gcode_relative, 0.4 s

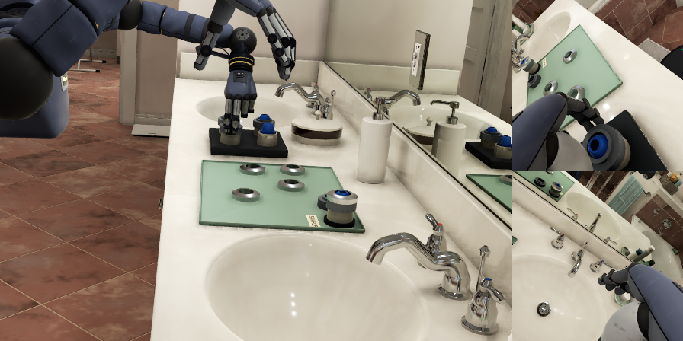R 391 -419 336, 0 0 -100, 98 -20 0, 96, tips 15 -12 123, 21 106 124, 4 106 125, -13 107 122, -28 104 102. L 512 317 67, -1 1 -100, 15 99 1, 58, tips 15 -9 125, 24 -82 126, 6 -82 125, -10 -43 56, -22 -42 51. Base. Camera 202 -1426 497, 20 93 -29, 98 -19 8

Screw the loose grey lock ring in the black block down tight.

T2 G91 G1 X0.5 Y-0.2 Z-0.8 A-0.1 B-0.4 C41.7 S58.5
T2 M100 (thumb) -0.4 -1.0 0.0
T2 M100 (middle) 0.0 -1.5 0.0
T2 M100 (ring) 0.1 2.2 6.0
T2 M100 (little) -0.6 0.2 2.7
